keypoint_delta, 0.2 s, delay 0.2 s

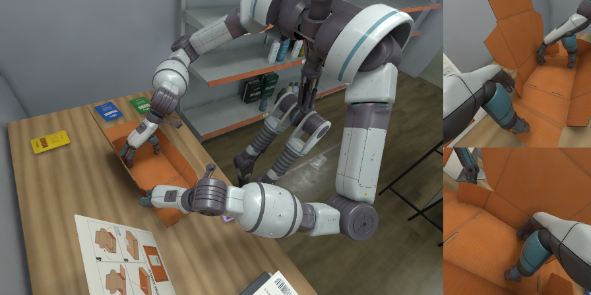R -212 760 612, -1 100 0, -77 -1 -64, 93, tips 22 1 154, 30 115 155, 6 113 154. L -82 734 402, -6 96 29, 100 7 -1, 94, tips 21 -1 153, 29 -116 154, 6 -115 155. Base. Camera 1562, 10 73 68, 99 -14 0

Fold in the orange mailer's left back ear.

R499511499509496508502502500t499499500i500500500m501507502 L508487544483514435502502492t500500500i500501500m500500500 B500500500
